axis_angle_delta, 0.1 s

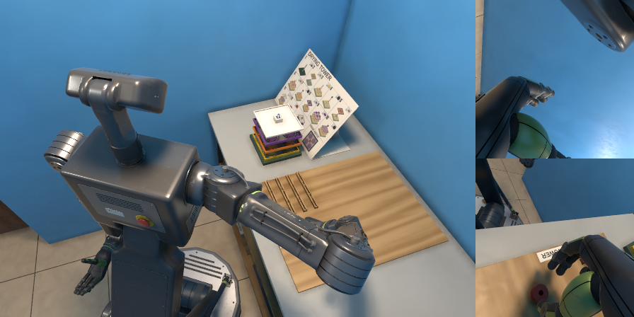R 126 -453 858, 0 1 -100, 29 96 1, 43, tips 15 18 124, 24 76 125, 6 76 125, -10 40 66, -22 39 60. L -145 284 701, -64 16 75, 77 15 62, 96, tips 15 12 123, 21 -106 124, 4 -106 125, -13 -107 122, -28 -104 102. Base. Camera -364 -386 1854, 61 19 -77, 29 -96 -1

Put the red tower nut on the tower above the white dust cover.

right position: 0.1 -0.1 -0.4; gripper: 4.1; thumb: 0.0 0.2 0.0; index: 0.0 -0.2 0.0; middle: 0.0 -0.2 0.0; ring: 0.0 0.0 0.0; little: 0.0 0.0 0.0
left position: 0.0 0.0 0.0; rotation: -0.22 0.98 0.02 0.2
base: 0.0 0.0 0.0
